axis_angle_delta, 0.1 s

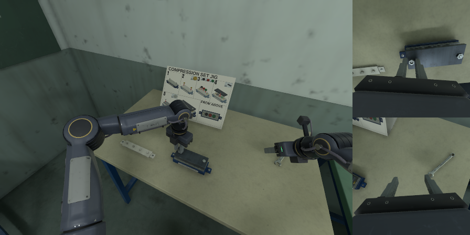R 444 -376 155, 56 5 -83, 9 -100 0, 68. L 497 12 72, 0 0 -100, -59 -81 0, 20. Base. Camera 57 3 645, 76 4 -65, 5 -100 0

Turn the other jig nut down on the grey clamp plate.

left position: 0.0 0.0 0.0; rotation: 0.00 0.00 1.00 30.1
base: 0.0 0.0 0.0
